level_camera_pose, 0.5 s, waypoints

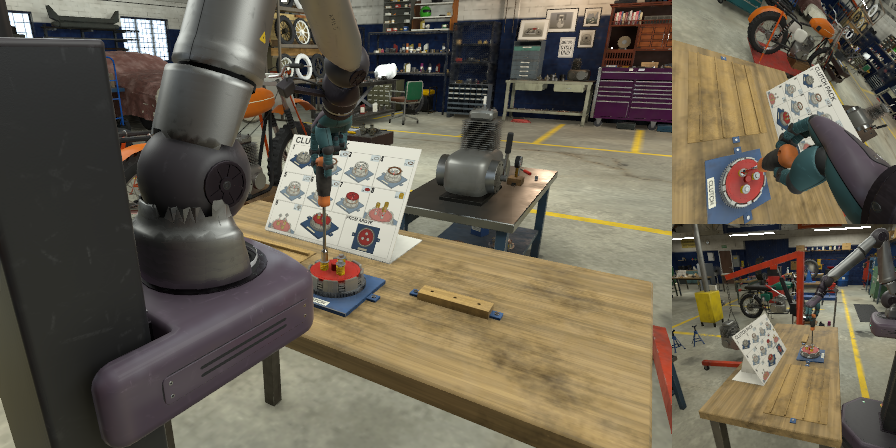R -26 224 936, 0 100 -1, -25 1 97, 24, tips 11 27 124, 25 66 125, 6 66 126, -10 42 56, -22 42 51. Base. Camera 489, 0 34 94, 100 0 0
R494556484500600499475501597024t500500500i500500500m500500500r500500500l500500500 B500500500

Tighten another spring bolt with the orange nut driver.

R494556484499600500492500600009t513539482i497482493m499479491r500501499
